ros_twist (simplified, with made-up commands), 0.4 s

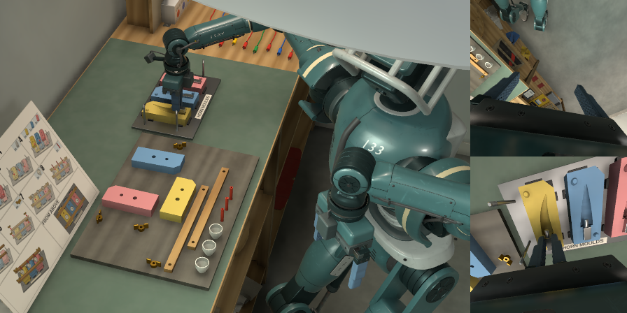R 292 -602 60, 0 0 -100, -63 -77 0, 13. L 323 263 345, 0 0 -100, 0 100 0, 110. Base. Camera 879 947 1336, -34 -67 -66, -91 42 4

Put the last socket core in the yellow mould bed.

right_twist: {linear: {x: 0.000, y: 0.001, z: -0.008}, angular: {x: 0.00, y: 0.00, z: 0.00}}
right_gripper: {position: 0.000}
left_twist: {linear: {x: 0.000, y: 0.000, z: 0.000}, angular: {x: 0.00, y: 0.00, z: 0.00}}
left_gripper: {position: 0.110}
cmd_vel: {linear: {x: 0.000, y: 0.000}, angular: {z: 0.000}}
